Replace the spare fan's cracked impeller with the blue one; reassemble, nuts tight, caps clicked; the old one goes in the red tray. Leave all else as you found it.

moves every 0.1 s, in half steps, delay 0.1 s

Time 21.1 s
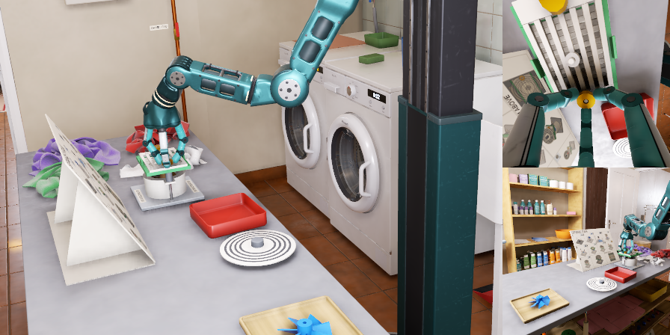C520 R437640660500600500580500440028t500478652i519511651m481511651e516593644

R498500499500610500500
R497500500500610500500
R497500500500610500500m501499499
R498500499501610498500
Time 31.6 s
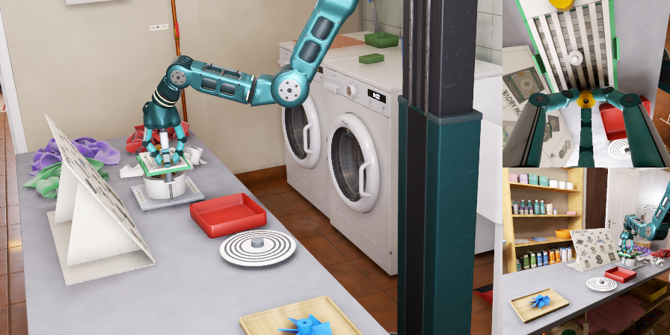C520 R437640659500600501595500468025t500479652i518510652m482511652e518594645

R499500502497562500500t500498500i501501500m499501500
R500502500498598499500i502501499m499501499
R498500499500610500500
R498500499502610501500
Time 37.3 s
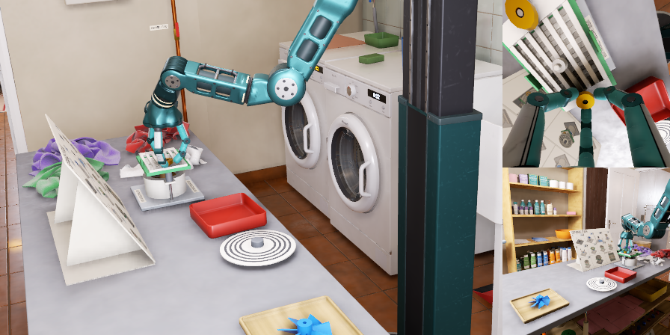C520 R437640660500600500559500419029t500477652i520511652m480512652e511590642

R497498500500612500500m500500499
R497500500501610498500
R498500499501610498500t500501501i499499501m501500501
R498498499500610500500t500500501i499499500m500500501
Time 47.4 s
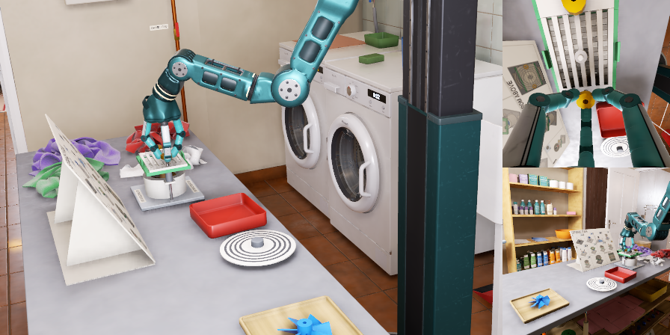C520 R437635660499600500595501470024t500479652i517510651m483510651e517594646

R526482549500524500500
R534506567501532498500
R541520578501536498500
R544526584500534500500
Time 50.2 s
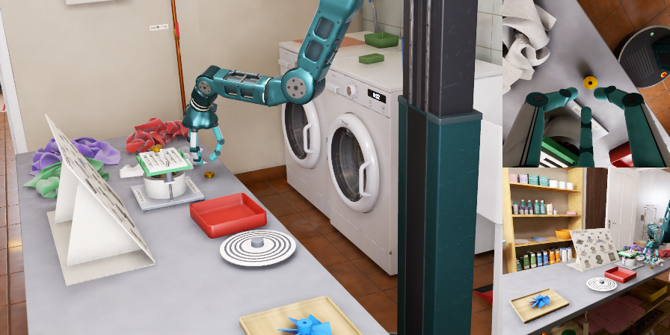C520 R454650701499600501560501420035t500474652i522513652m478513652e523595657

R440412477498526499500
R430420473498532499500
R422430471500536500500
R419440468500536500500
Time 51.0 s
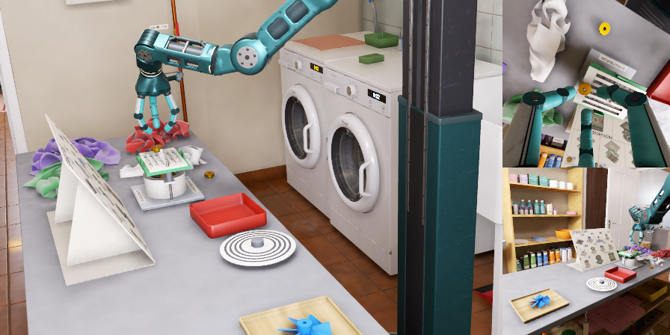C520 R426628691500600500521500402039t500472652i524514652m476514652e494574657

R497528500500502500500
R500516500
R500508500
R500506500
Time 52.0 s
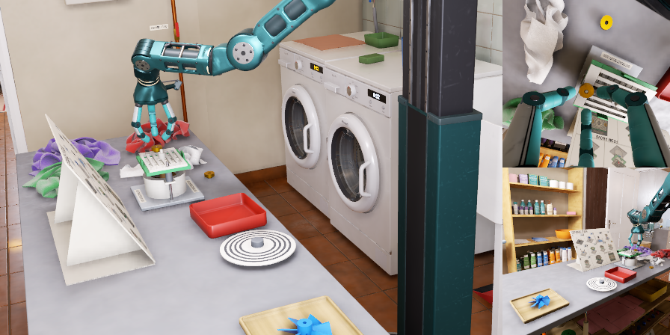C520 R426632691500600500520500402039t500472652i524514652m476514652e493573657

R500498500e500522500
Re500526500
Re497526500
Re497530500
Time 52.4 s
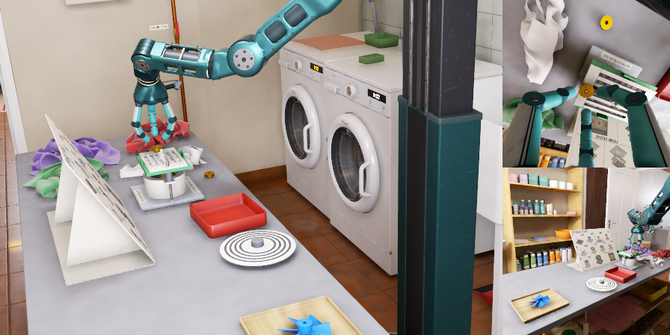C520 R426632691500600500520500402039t500472652i524514652m476514652e493578657

Re497532500
Re496532502
Re494532500
Re493532502
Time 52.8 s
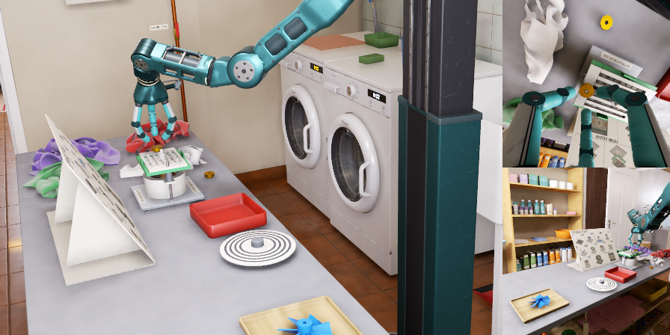C520 R426632691500600500520500402039t500472652i524514652m476514652e493585657

Re493532502
Re493530502
Re490528502
Re490528502
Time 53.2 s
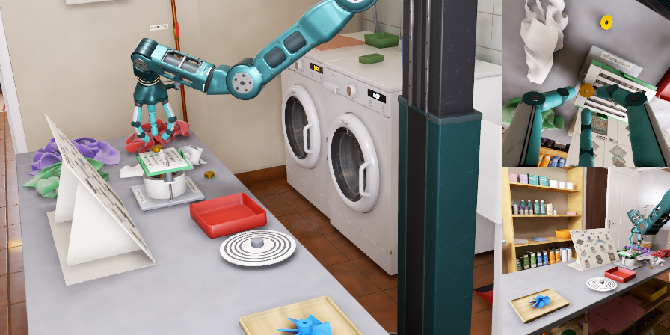C520 R426632691500600500520500402039t500472652i524514652m476514652e491592658

Re490528502
R500500500e493522502
Re493516502
Re494514500
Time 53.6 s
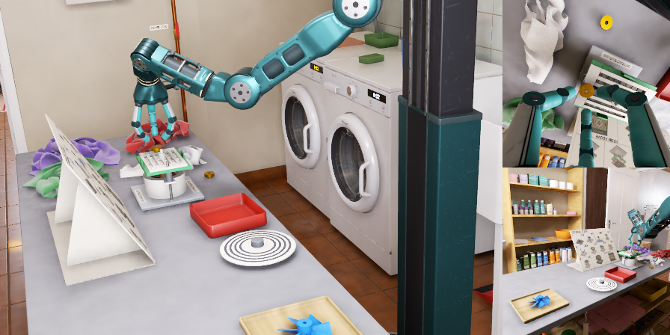C520 R426632691500600500520500402039t500472652i524514652m476514652e490597658

R500502500
Re497506500
hold
hold
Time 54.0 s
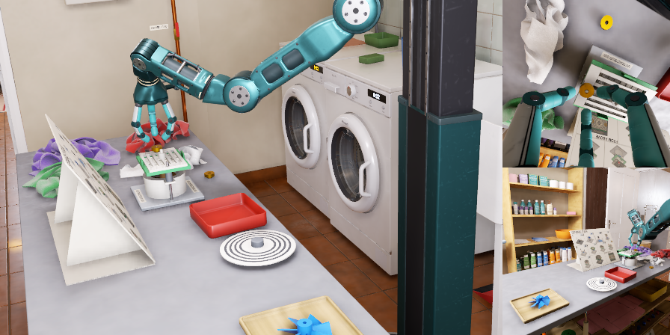C520 R426633691500600500520500402039t500472652i524514652m476514652e489599658

hold
hold
R501504498500510500500t500502500i499499500m501499500
R501506498498522499500t500503499i497498499m504498499
R498508499500528500500t500501500i499500500m501499500
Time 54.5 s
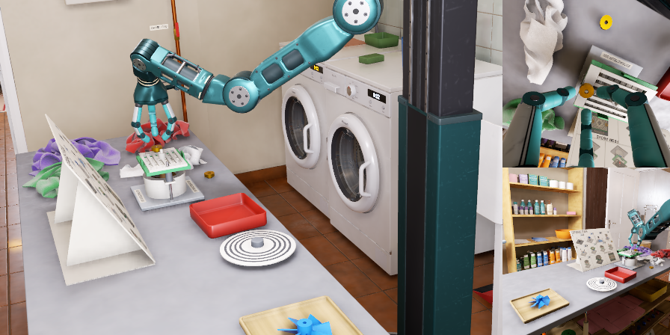C520 R426633691500600500515500401038t500473652i523513652m476514652e488598658

R498510499500530500500t500502499i497498499m503498499
R498512499500532500500t500506498i493496497m507496497
R500514500500532500500t500501500i499500500m501499500
R500520500500526500500t500503500i496498499m505497499
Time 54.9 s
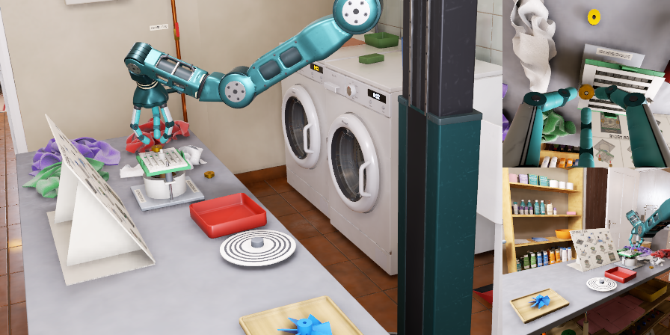C520 R426635691500600500492500400028t500477651i519511650m481511650e486594658

R500522500500522500500t500496502i505503502m495503502
R500522500i504502502
R498518499500510500500t500500501i501501502m499500502
R498510499500536500500t500504500i498499501
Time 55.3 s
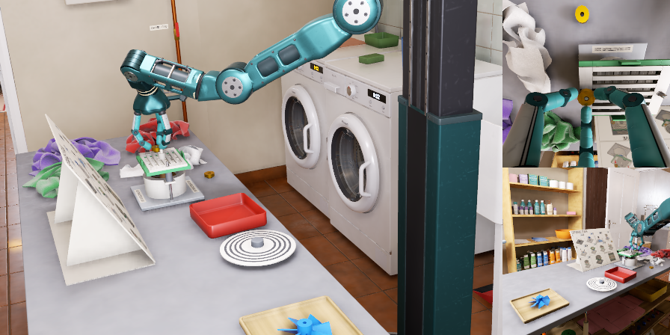C520 R426640691500600500478500402034t500474652i522512652m479512652e485593658

R498502499500562500500i496498500
R502500501500548500500t500503499i496498498m504498498
R502500501500514500500t500506497i492495496m508496496
R500500500500470500500t500509496i489494494m511494494
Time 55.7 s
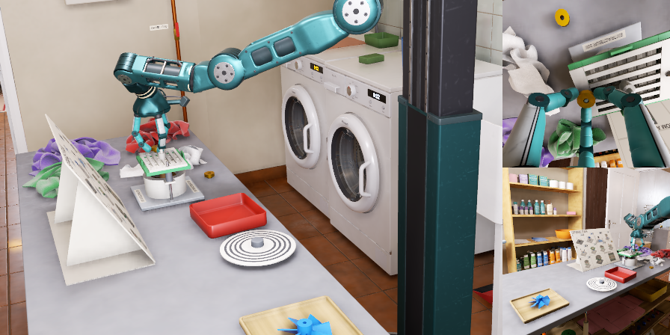C520 R426641691500600500449500414027t500478652i519511652m482510652e481584660

R498498499500434500500t500506498i491495497m507496497
R501498498500412500500i492495497
R501498498500402500500
R501498498500398500500
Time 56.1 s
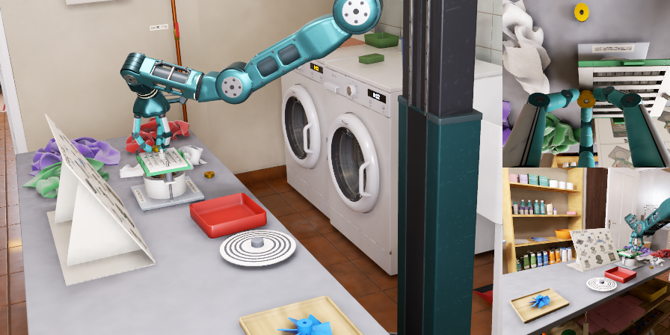C520 R426641691500600499498500400025t500479652i518510652m483510651e489599658

R500500500500396500500t500507497i491495496m508495496
R500500500500400500500t500508496i490494494m509495495
R502498501502404501500t500509496i488493494m511494495
R502498501500426503500t500505498i494496497m505497497
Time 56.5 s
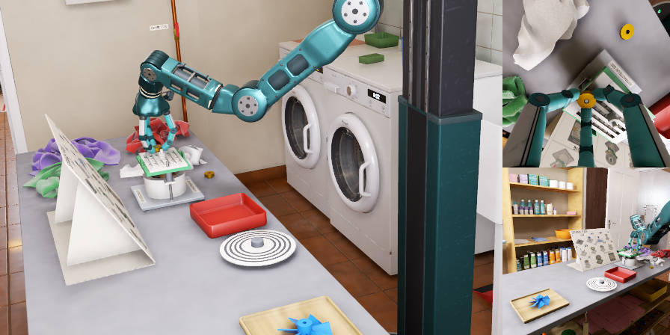C520 R426641691501600500567499426024t500479652i518510652m483510651e497608660

R500498500499458502500t500500501i500500501m500500501
R500498500500506500500t500499500i501501500m499501500
R500500500500560500500t500498500i502501500m499501500
R501502498498594499500t500497499m498501499
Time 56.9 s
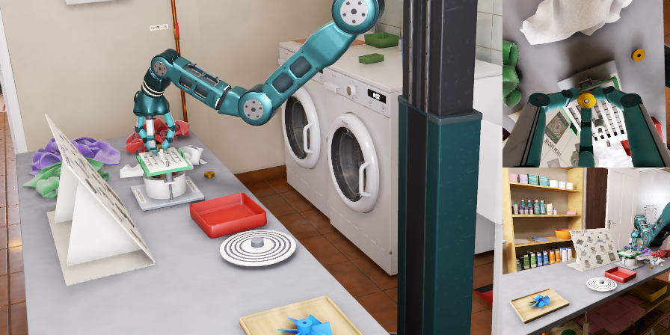C520 R426640691500600500578500437027t500478652i519511652m481511652e497608660

R500500500500604500500t500498500i501501500
R500500500501604498500
R500500500501604498500i501501500m499501500
R500500500501600498500t500503500i498499500m502499501
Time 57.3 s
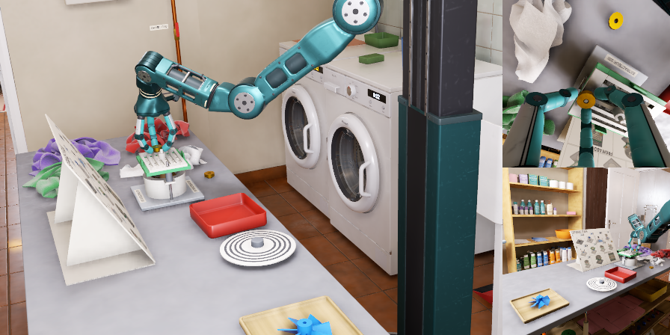C520 R426641691500600499512499401031t500476652i520512652m480512651e488598658

R500498500500592500500t500502500i497498499m502499500
R498498499500580500500t500505498i492495497m507496498
R500500500501548498500t500509496i487492494m512493494
R500500500501510498500t500510496
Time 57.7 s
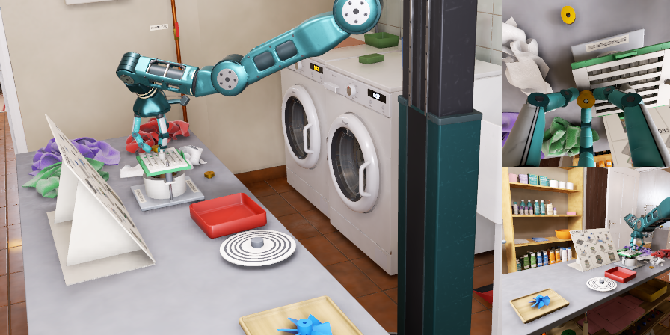C520 R426641691500600500450500413026t500478652i518510651m482510651e481583660

R500498500500466500500t500507497i490494495m508495496
R500498500499430502500
R500498500500410500500m508495496
R500500500500402500500t500508497i489493495m509495496
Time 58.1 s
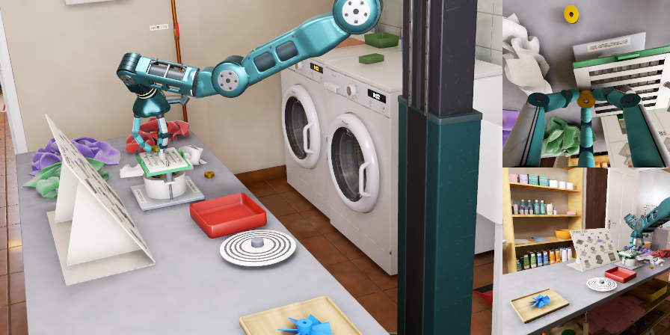C520 R426641691500600499481499402024t500479651i517510651m483510651e486595658

R500500500500398500500
R500500500502396501500i488493494
R502500501500400503500
R502500501499406502500
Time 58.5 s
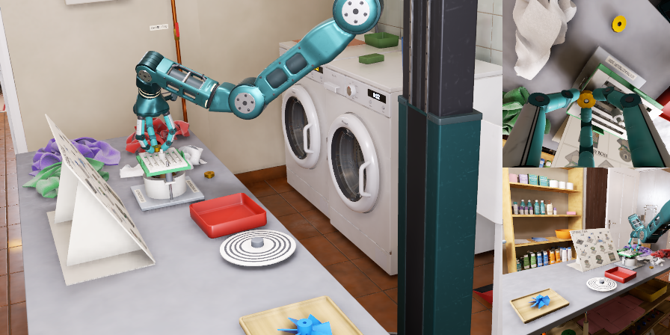C520 R426641691500600500554500416024t500479651i517510651m483510651e495607659

R502500501500428500500t500504499i494497498m504497498
R500500500500460500500t500499500i500500501m501500500
R500500500500484500500i501501500m499500500
Rt500498500i501501500m499501500
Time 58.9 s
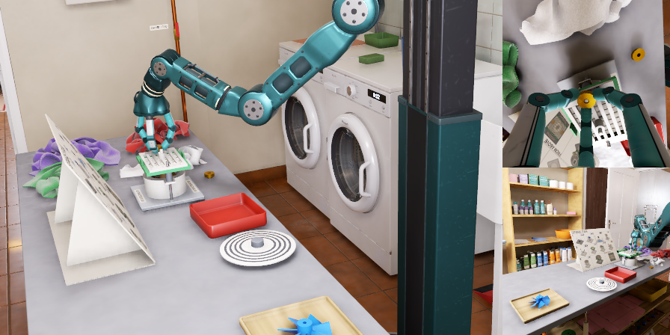C520 R426641691500600500585500448026t500478652i518511652m482510651e498609661

hold
hold
R502500501500508500500
R500500500500544500500
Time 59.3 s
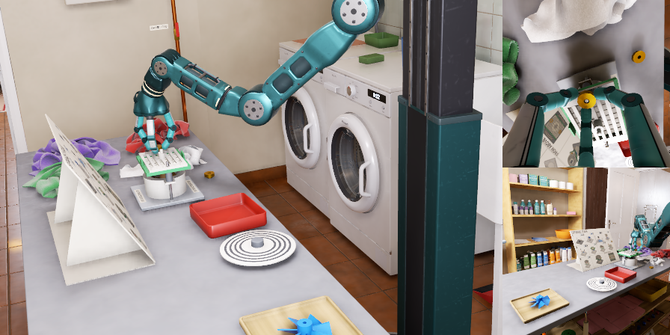C520 R426641691500600500584500446029t500477652i519511652m481511651e498609661

R501500498498582499500t500501500
R498500499500600500500
R498500499501604498500i501501500
R500498500501604498500
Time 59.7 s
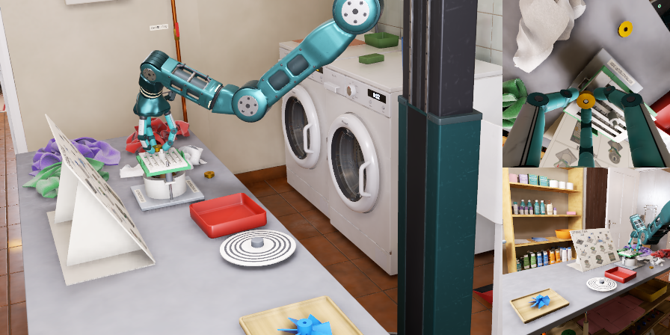C520 R426641691500600499531499405029t500477652i519511652m481511651e492603658

R500498500500602500500t500499501i499499501m498501501
R500500500502596501500t500502499i496498498m503498499
R497500500501586498500t500507498i490494496m508495497
R497498500501564498500t500511496i487492493m513492494
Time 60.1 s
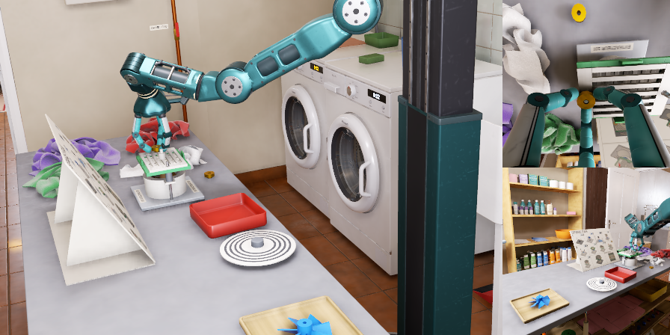C520 R426641691500600500460500408026t500478652i518510651m481511651e482587659

R500496503500532500500
R502496501500488500500
R502496501500446500500
R502498501500420500500
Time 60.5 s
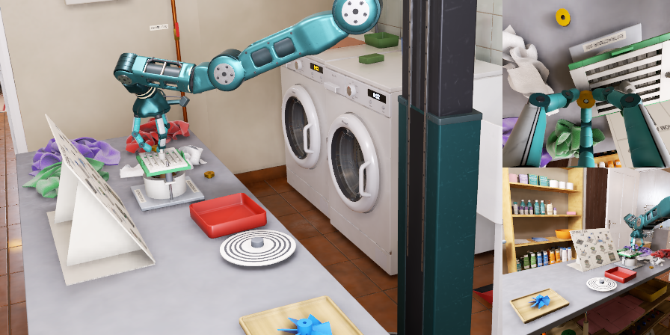C520 R426641691501600500465500406024t500479652i517510651m483510651e483589659

R502498501500406500500
R502498501500398500500
R502498501499396502500
R502498501500396503500
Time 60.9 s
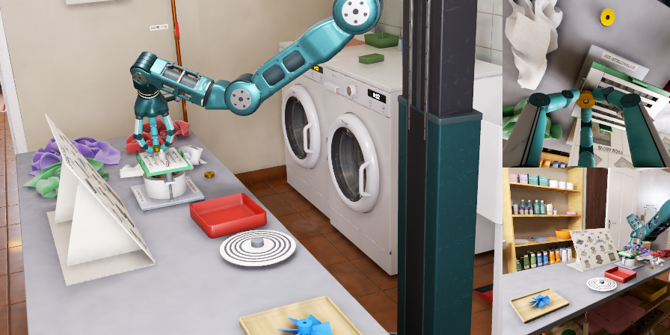C520 R426641691501600499537499407024t500479652i517510651m483510651e492603658

R500498503500402503500
R500498503500414500500t500506497i492495496m508496496
R499498502500444500500t500502499i498499499m502499499
R499498502499484502500t500499500i501500500m499500500
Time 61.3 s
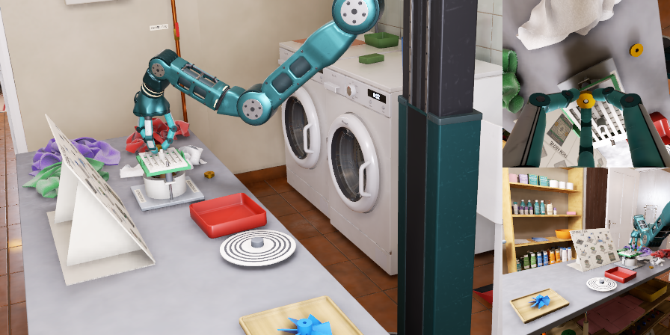C520 R426641691501600501583500445025t500479652i517510651m482510651e498608661

R499498502499538502500t500498500i501501500
R500500500500584500500t500498500i501501500m499501500
R501500498498602499500t500498500
R500500497500604500500
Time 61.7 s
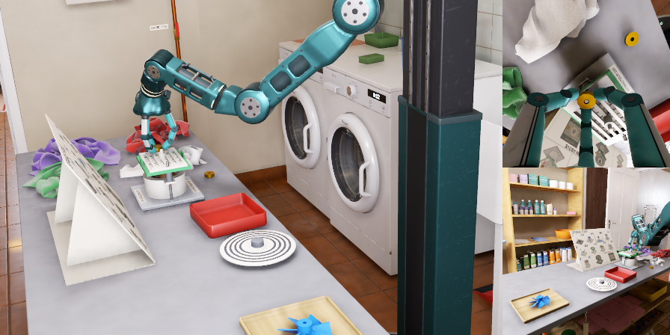C520 R426640691500600499547499412029t500477652i519511652m480511652e494605659

R498500499501604498500
R498500499501602498500t500502501i499499501m501499501
R500500500500594500500t500501500i499499500m501499500
R500500500500586500500t500505499i494496498m506496498
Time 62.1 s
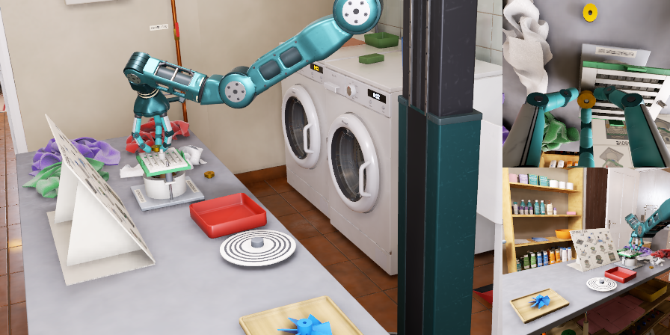C520 R426641691500600500474500403029t500477652i520511652m480511652e485592658

R500498500501562498500t500508496i489493494m511494494
R500498500501528498500t500509496i487493494m512493494
R500498500500484500500t500506497i491495495m509495495
R500498500499442502500t500504498i493496497m506496497
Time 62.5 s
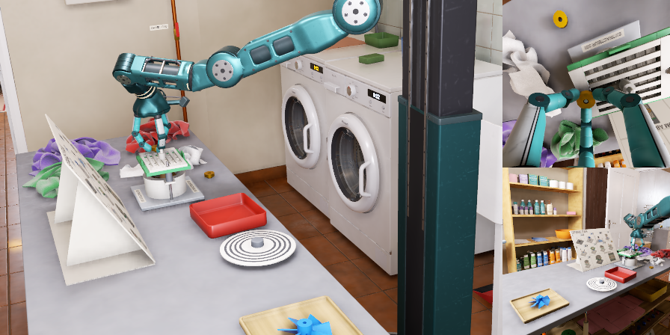C520 R426641691500600500454500411024t500479651i517510651m483510651e481585659

R502498501499416502500
R502498501500404500500t500505498m507496497
R500498500500400500500t500506498i491495496m508495497
R502498501500398500500t500508497i490494495m510494496
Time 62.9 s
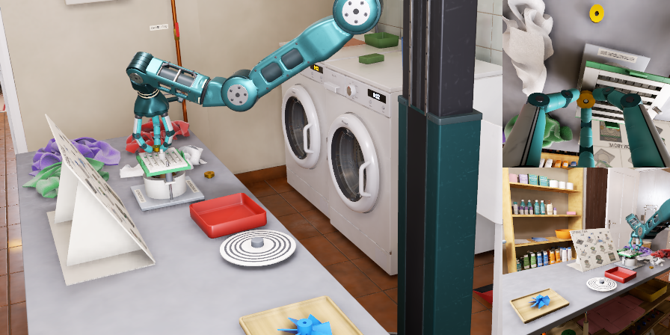C520 R426641691501600499521499402025t500479651i518510651m483510651e490601658

R500498503502398501500i489493494m510494495
R500500503502402501500
R499500502500416500500t500505498i493496497m507496497
R499498502499448502500t500501499i498499499m502499499
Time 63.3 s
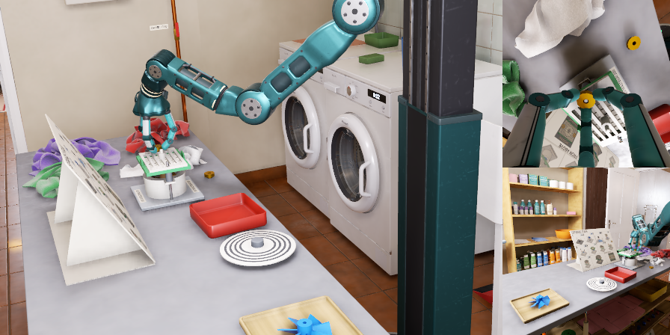C520 R426641691501600501580500439024t500480651i517510651m483510651e497608661

R499498502499476502500t500499500i501500500m499500500
Rt500498500i501501500m499501500
Rt500498500i501501500m499501500
hold
